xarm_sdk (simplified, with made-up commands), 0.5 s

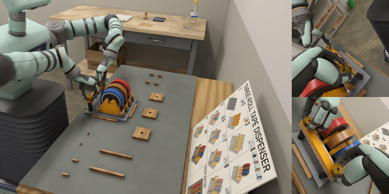R 448 -63 98, 0 0 -100, 94 33 0, 19, tips 6 22 104, 20 52 105, 5 54 105. L 451 66 98, 0 0 -100, 17 99 0, 16, tips 22 -23 104, 22 -55 106, 3 -48 104. Base. Camera 853 -788 621, -18 82 -54, 97 25 5
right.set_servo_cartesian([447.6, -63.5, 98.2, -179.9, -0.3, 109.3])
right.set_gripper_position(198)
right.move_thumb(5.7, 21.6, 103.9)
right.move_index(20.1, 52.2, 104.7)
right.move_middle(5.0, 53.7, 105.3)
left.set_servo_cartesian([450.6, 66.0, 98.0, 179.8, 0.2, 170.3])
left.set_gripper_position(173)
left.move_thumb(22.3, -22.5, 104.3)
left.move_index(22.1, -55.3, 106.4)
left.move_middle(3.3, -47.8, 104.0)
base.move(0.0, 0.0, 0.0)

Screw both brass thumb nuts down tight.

right.set_servo_cartesian([446.2, -64.2, 98.9, -179.7, -0.2, 117.2])
right.set_gripper_position(333)
right.move_thumb(8.6, 15.3, 103.9)
right.move_index(20.1, 59.9, 104.9)
right.move_middle(4.3, 60.6, 105.3)
left.set_servo_cartesian([445.7, 66.2, 98.4, 179.7, 0.2, 177.7])
left.set_gripper_position(327)
left.move_thumb(18.6, -15.6, 104.3)
left.move_index(21.2, -63.5, 105.5)
left.move_middle(3.3, -59.8, 104.3)
base.move(0.0, 0.1, 0.0)
